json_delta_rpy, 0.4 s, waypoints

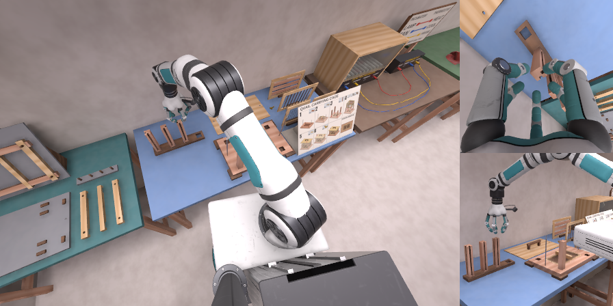R 668 310 238, 3 1 -100, -22 98 0, 48, tips 0 -32 146, 30 -10 147, 19 26 146, -18 26 146, -30 -10 146. Base. Camera 7 175 937, 49 -10 -87, -19 -98 0

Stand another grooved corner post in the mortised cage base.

{"arm": {"position": {"x": 1.8, "y": 16.7, "z": -7.6}, "rotation": {"roll": -0.5, "pitch": 1.7, "yaw": 0.4}, "thumb": {"thumb_x": 0.0, "thumb_y": -0.7, "thumb_z": 0.1}, "index": {"index_x": -0.1, "index_y": 0.1, "index_z": 0.0}, "middle": {"middle_x": 0.4, "middle_y": 0.4, "middle_z": -0.5}, "ring": {"ring_x": -0.1, "ring_y": 0.0, "ring_z": 0.0}, "little": {"little_x": 0.0, "little_y": -0.1, "little_z": 0.2}}}
